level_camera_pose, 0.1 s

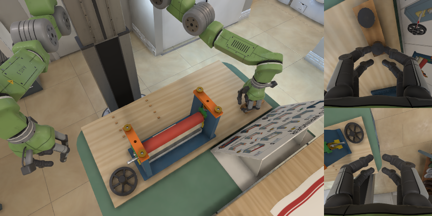R -322 537 196, 1 100 0, -94 1 -34, 19, tips 18 -17 146, 18 17 147, -18 17 146, -18 -17 147. L 362 747 503, 0 100 0, 18 0 -98, 26, tips 18 20 147, 18 -22 147, -18 -18 147, -18 18 146. Base. Camera 800, -2 83 55, 100 3 0
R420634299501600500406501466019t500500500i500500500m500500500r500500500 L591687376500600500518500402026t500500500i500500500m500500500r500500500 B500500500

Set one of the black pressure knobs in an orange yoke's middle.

R420634299501600501406501466019t500499500 L590684376500600500518500402009t500494498i500510497m500509497r500491497
